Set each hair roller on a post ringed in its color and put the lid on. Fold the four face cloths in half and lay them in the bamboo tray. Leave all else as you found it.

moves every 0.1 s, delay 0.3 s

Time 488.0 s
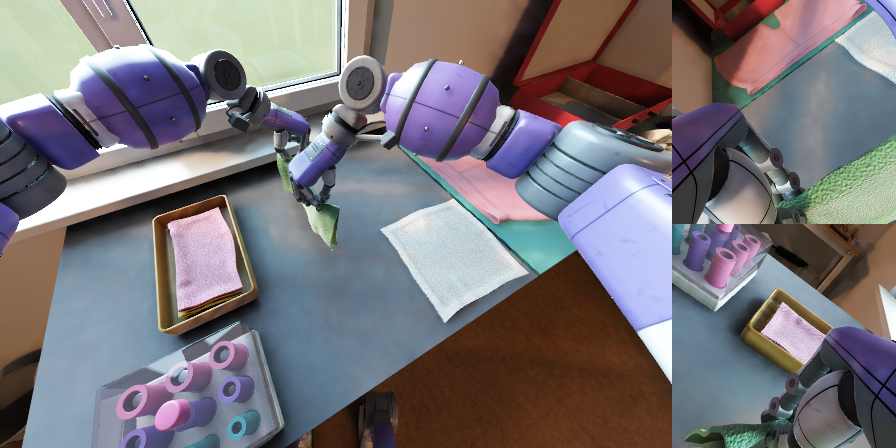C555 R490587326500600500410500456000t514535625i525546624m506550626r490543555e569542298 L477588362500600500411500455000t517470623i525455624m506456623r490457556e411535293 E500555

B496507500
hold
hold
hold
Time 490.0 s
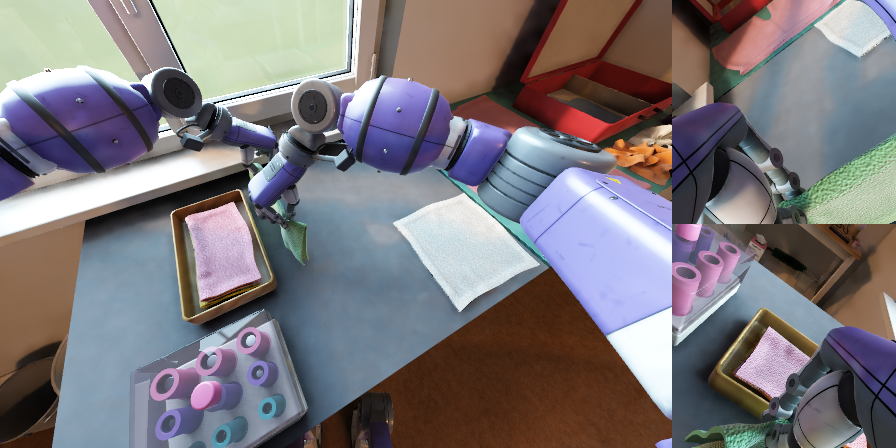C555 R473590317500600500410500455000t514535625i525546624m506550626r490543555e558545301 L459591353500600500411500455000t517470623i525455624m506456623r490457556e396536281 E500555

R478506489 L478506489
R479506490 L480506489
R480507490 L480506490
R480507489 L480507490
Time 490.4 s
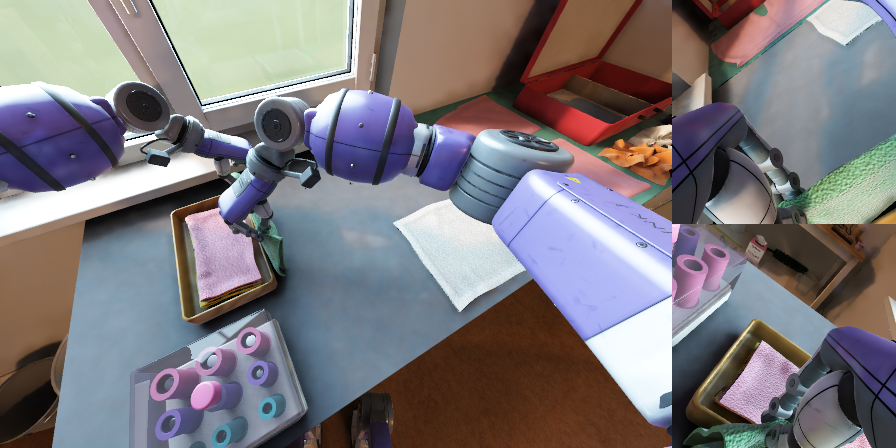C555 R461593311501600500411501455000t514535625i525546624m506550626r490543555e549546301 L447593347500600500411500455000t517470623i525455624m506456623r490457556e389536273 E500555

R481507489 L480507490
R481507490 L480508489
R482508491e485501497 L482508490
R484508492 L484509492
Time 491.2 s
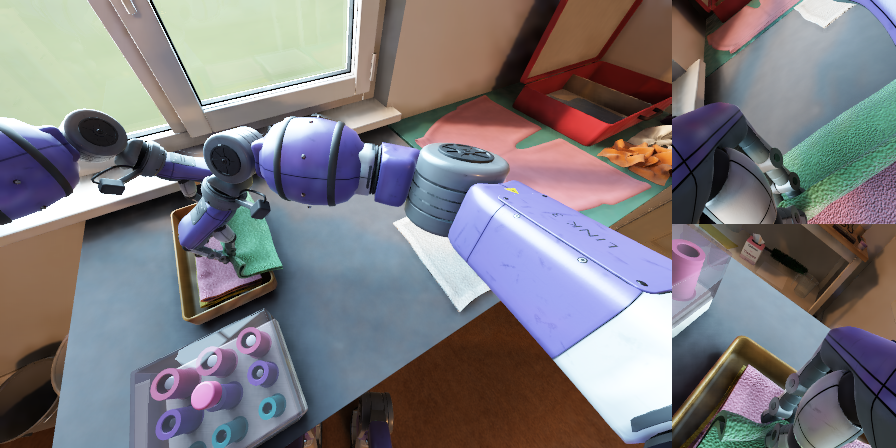C555 R443599302501600500411500455000t514535625i525546624m506550626r490543555e534549299 L429600337500600500411500455000t517470623i525455624m506456623r490457556e382537262 E500555

R488509494 L488508494
R489509494501500501500 L488508494500499500500
R490508494 L489508495
R491506496 L492507495
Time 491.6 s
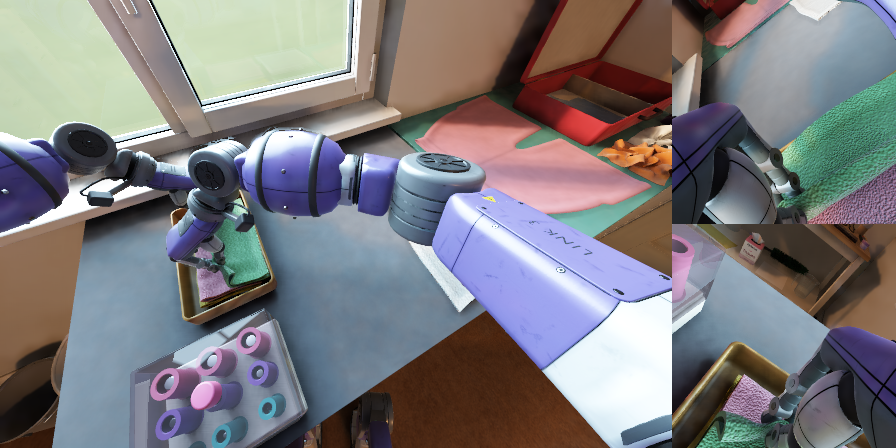C555 R438603299501600500411500455000t514535625i525546624m506550626r490543555e528551297 L424603335500600500411500455000t517470623i525455624m506456623r490457556e381537258 E500555

R493506497 L493506496
R495505497 L494505497
R497503498 L497503499
L499501500
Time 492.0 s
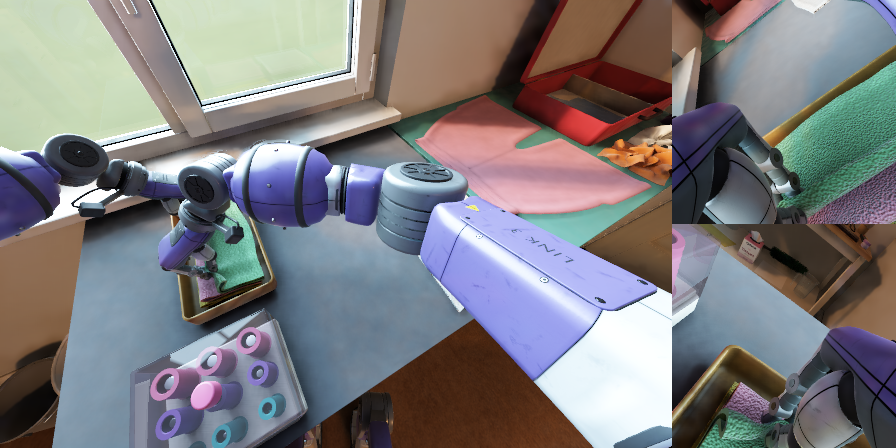C555 R433606297500600500411500455000t514535625i525546624m506550626r490543555e524553295 L419606333500600500411500454000t517470623i525455624m506456623r490457556e379538256 E500555

hold
hold
Rt504530488i495491496m499488493r500500501 Lt501476492i495508496m499507496r500501501
Rt502516494i498501499m500500497r500498505 Lt500486497i498498500m500496500r500502504
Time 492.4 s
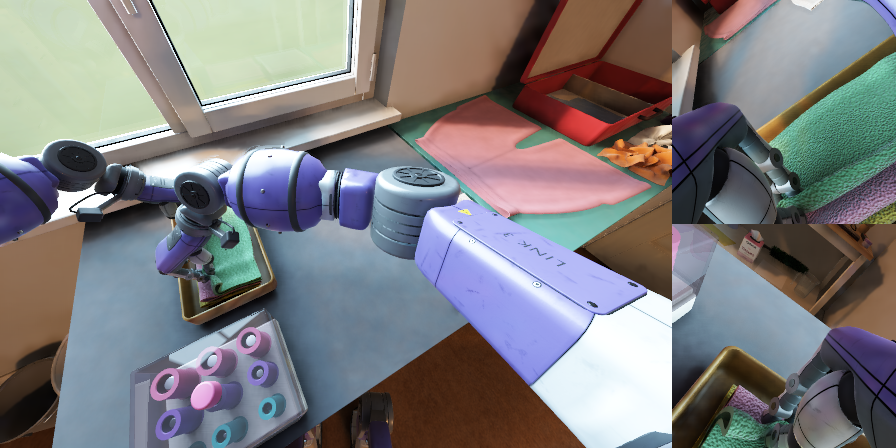C555 R431608296500600501411500455000t514535625i525546624m506550626r490543555e523553294 L417608331500600500411500454000t517470623i525455624m506456623r490457556e379538255 E500555

Rt501499498i499515501m500512499r500498508 Lt499499500i500484501m501484501r500500507
Rt501492499m499516499r500500507 Lt499504501i501482501m501483501r500502508
Rt501490500i500517500m500515501r500499506 Lt498507501i500483500m500481502r500502506
Ri500511499m500507501 Lt499505501i500491500m500490501
Rt500498500i500505499m500501500 Li500498500m500496501
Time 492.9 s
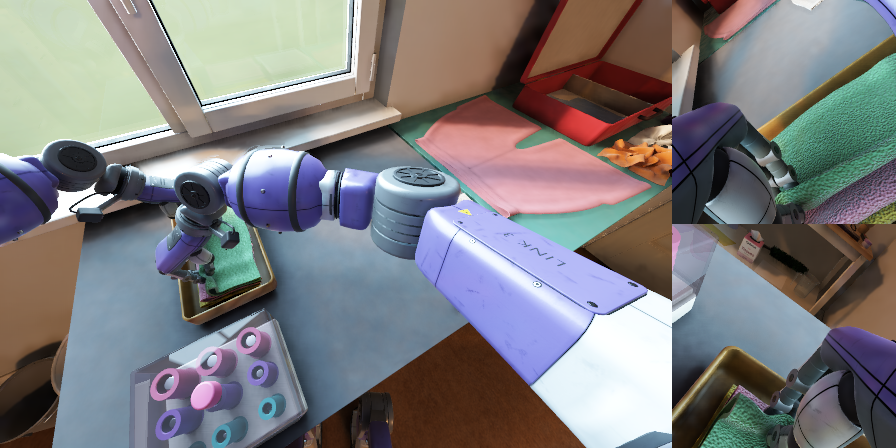C555 R431608296500600501411500455002t514536624i524552626m506554625r490541560e523553294 L417608331500600500411500454003t516467623i523448625m506450623r490458560e379538255 E500555

Ri500500499m500499500
Ri500499500 Lm500501500
Lt500499500
hold
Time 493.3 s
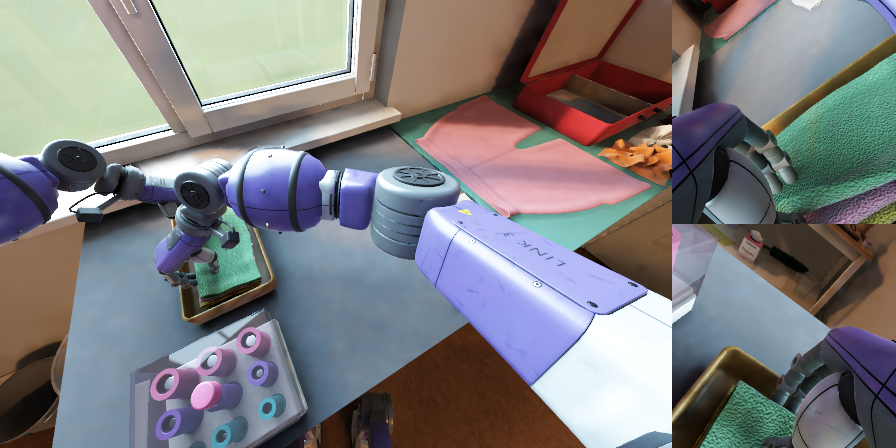C555 R431608296500600500411500455025t515527624i524567625m506567625r490540566e523553294 L417608331500600500411500454025t515473625i524433625m506433625r490460566e379538255 E500555

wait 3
R498499499 L499499499
R494498497 L497496498
R491496496 L496494498
R490495495 L496493498
R490495495 L497493498
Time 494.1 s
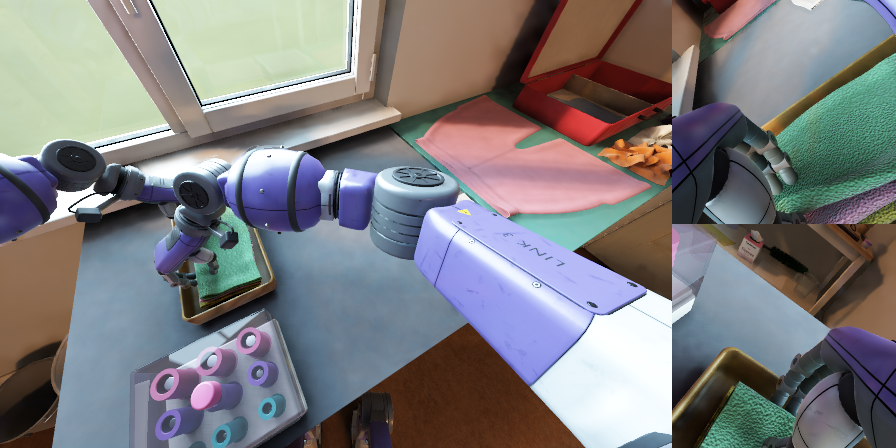C555 R430608296500600500411500455025t515527624i524567625m506567625r490540566e522553294 L417608331500600500411500454024t515473625i524434625m506434625r490460566e379538255 E500555

R491493495 L498493499
R493490496 L498491499
R497486498e497488504 L499488499
R499483500e500488505 L500485500
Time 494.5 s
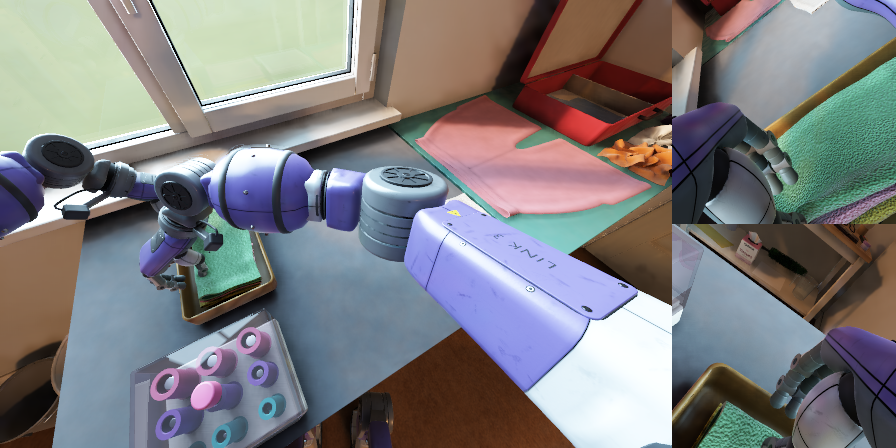C555 R426605294500600500411500455025t515527624i524567625m506567625r490540566e519552293 L415605330500600500411500454024t515473625i524434625m506434625r490460566e378537253 E500555

R500480500 L500481501e498491498
R500481500 L500482500
R500485500 L500486500
R500491500 L500491500
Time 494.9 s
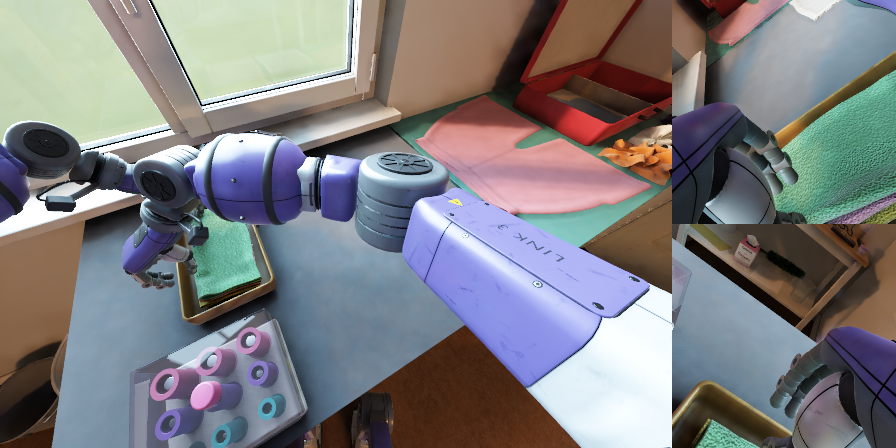C555 R425600293500600501411500455025t515527624i524567625m506567625r490540566e517548294 L415600330500600500411500454024t515473625i524434625m506434625r490460566e378535252 E500555

hold
hold
hold
hold
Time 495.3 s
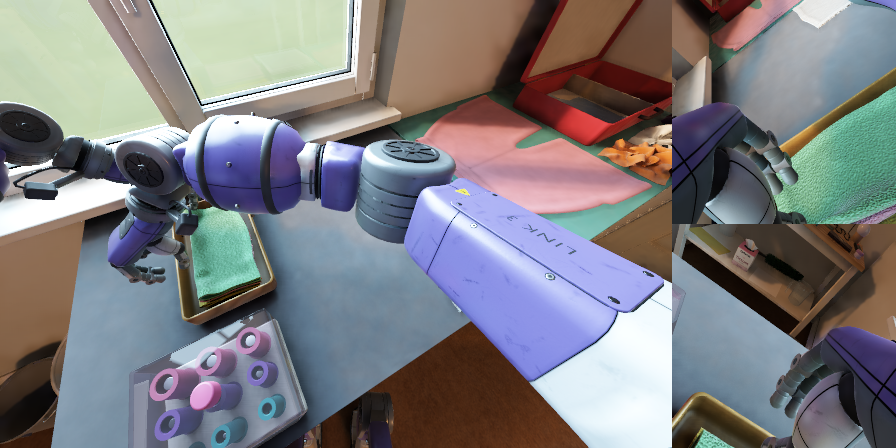C555 R425593293500600501411500455025t515527624i524567625m506567625r490540566e517545295 L415593330500600500411500454024t515473625i524434625m506434625r490460566e377532251 E500555

L504503502
L508507505
L514512508
L518516509
L516520509
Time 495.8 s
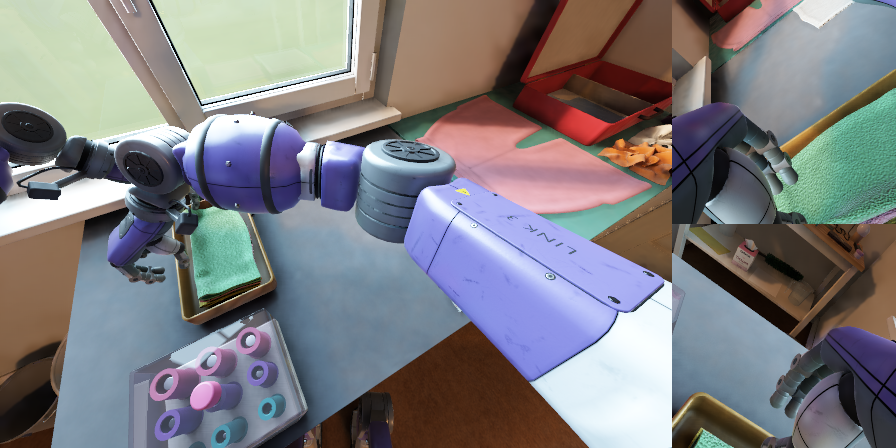C555 R425593293500600501411500455025t515527624i524567625m506567625r490540566e517545295 L416594331500600500411500454024t515473625i524434625m506434625r490460566e377532252 E500555

L512522507
L505519502
L499516499
L493510496
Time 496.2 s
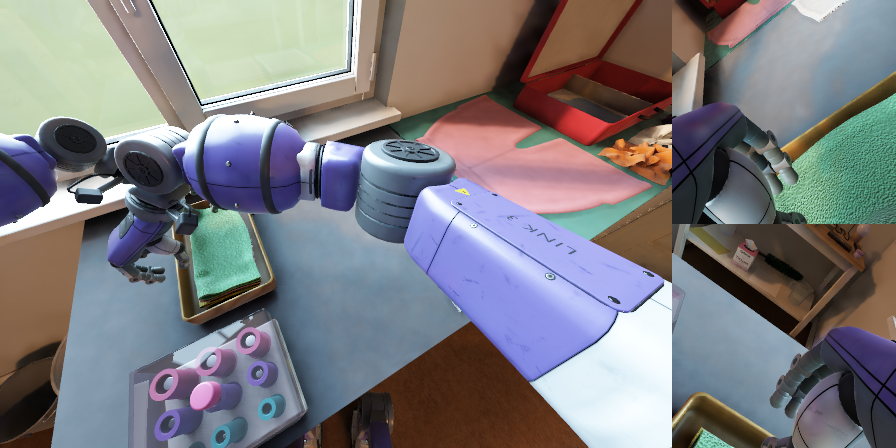C555 R424593293500600501411500455025t515527624i524567625m506567625r490540566e517545295 L423602334500600500411500454024t515473625i524434625m506434625r490460566e380536257 E500555

L489505495
L487502494
L488501494
L489502494500501500500
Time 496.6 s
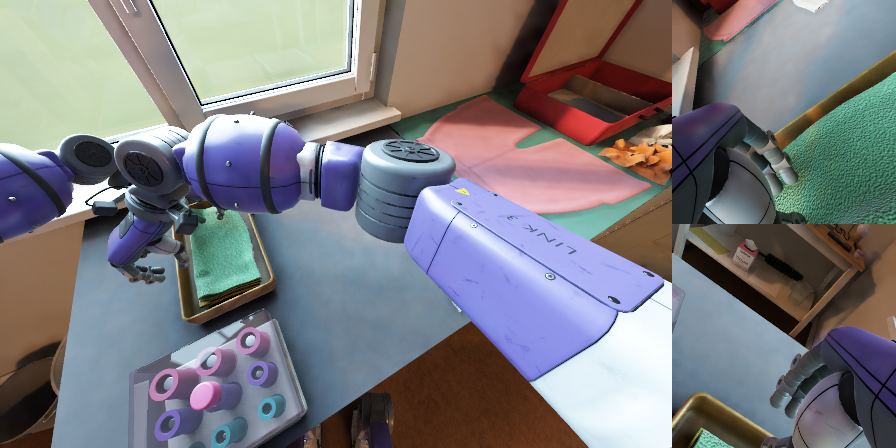C555 R425593293500600501411500455025t515527624i524567625m506567625r490540566e517545295 L422608334500600500411500454024t515473625i524434625m506434625r490460566e381538258 E500555

L490504495
L492505496
L495504497
L498503499
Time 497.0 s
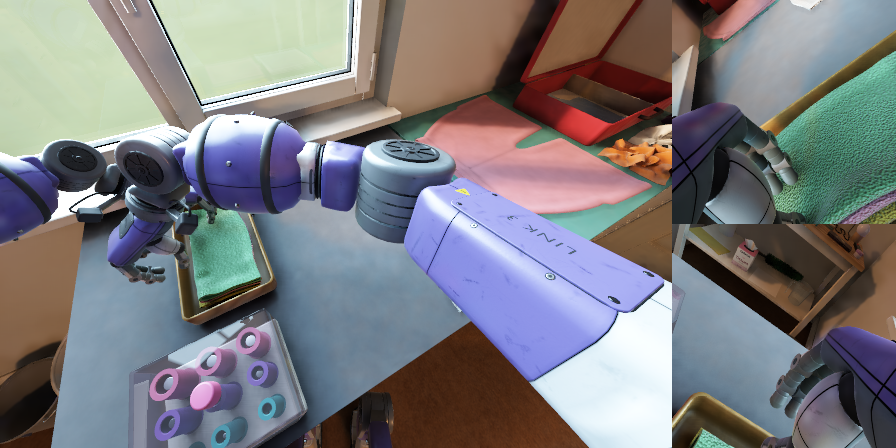C555 R425593293500600501411500455025t515527624i524567625m506567625r490540566e517545295 L417609331500600500411500455024t515472625i524434625m506434625r490460566e379538255 E500555

Lt500501500
hold
hold
L500495500
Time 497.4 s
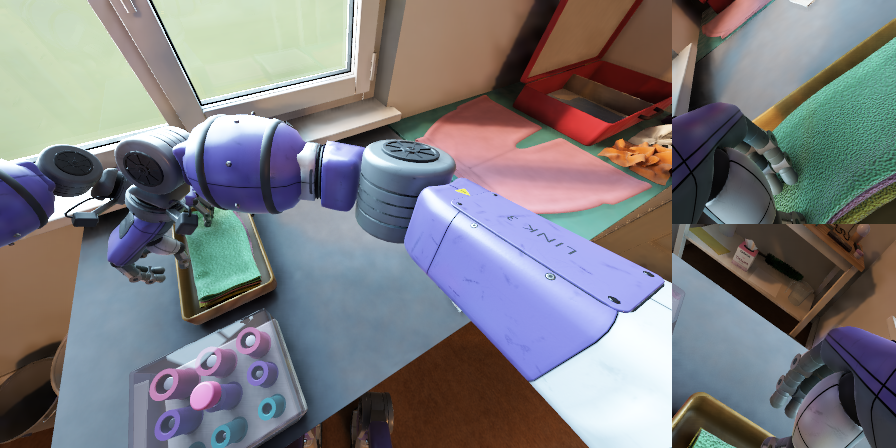C555 R425593293500600501411500455025t515527624i524567625m506567625r490540566e517545295 L415610330500600500411500455023t515472624i524434625m506434625r490460566e379538254 E500555

L500489499
L499482499
L499477500
L499473500500499500500
L500475500e498490498
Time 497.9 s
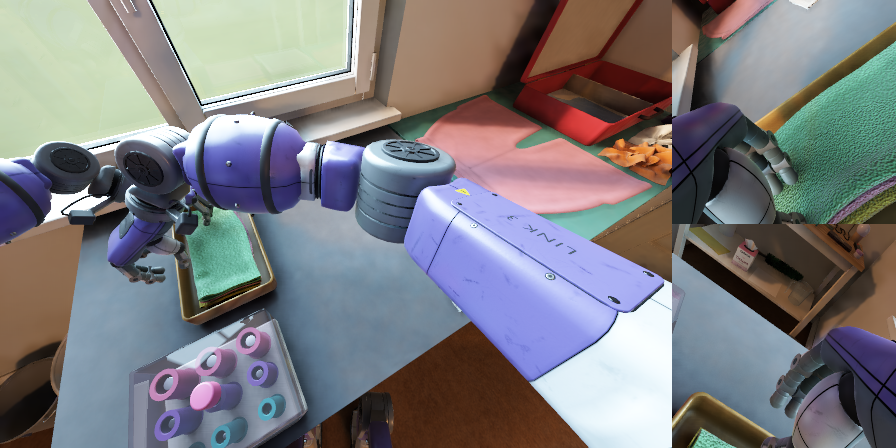C555 R425593293500600500411500455025t515527624i524567625m506567625r490540566e517545295 L415608330500600500411500455024t515473624i524434625m506434625r490460566e379537254 E500555

L500480500e499492500
L500487500e499495499
L500494500
hold
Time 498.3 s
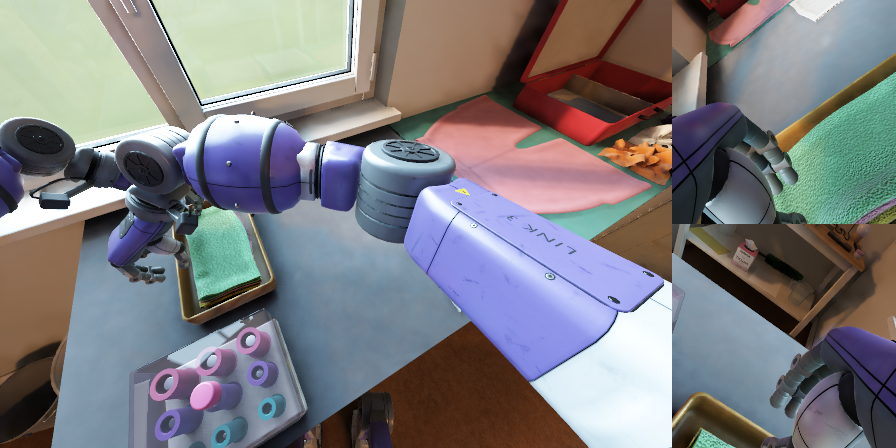C555 R425593293500600500411500455025t515527624i524567625m506567625r490540566e517545295 L415598330500600500411500454024t515473624i524434625m506434625r490460566e377534252 E500555

hold
L500500500
B500499500
B503494503
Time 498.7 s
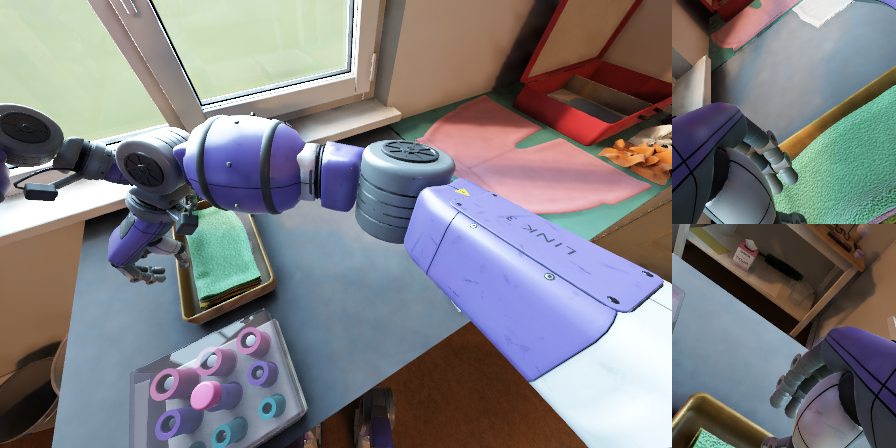C555 R425593293500600501411500455025t515527624i524567625m506567625r490540566e517545295 L415594330500600500411500454024t515473624i524434625m506434625r490460566e377533251 E500555

B507487508
B510481512
B511480513
B509485510
B504493504
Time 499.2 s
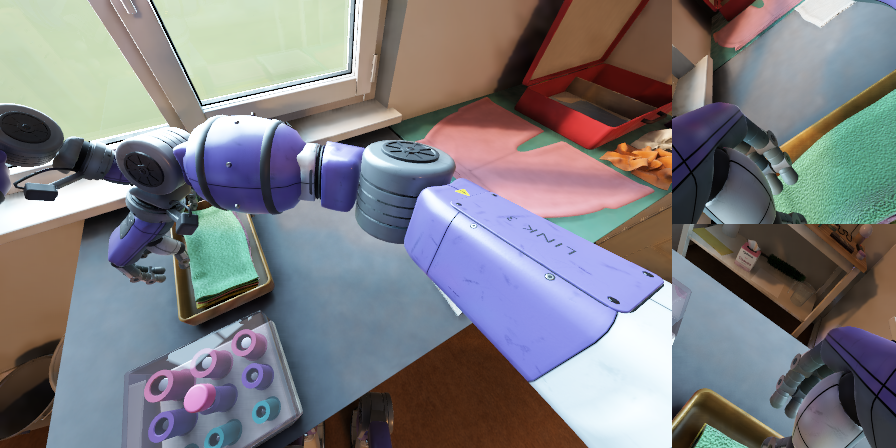C555 R425593293500600501411500455025t515527624i524567625m506567625r490540566e517545295 L415594330500600500411500455024t515473624i524434625m506434625r490460566e377533252 E500555

hold
hold
hold
hold
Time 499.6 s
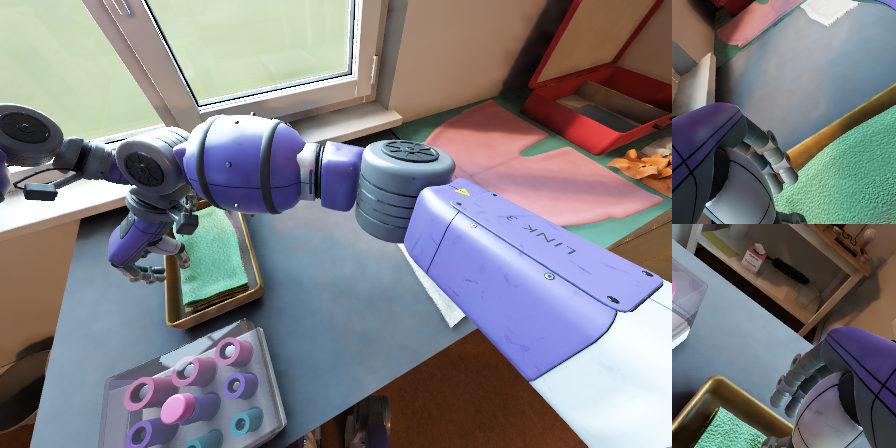C555 R424593293500600500411500455025t515527624i524567625m506567625r490540566e517545295 L415594330500600500411500454024t515473624i524434625m506434625r490460566e377533251 E500555

hold
hold
R505500501t500496500i500504500m500504500 L504500501t500503500i500497500m500497500
R511500503t500490500i500509500m500509500 L510500503t500508500i500492500m500492500
R518500506t500487500i500513500m500513500 L518499505t500513500i500487500m500487500
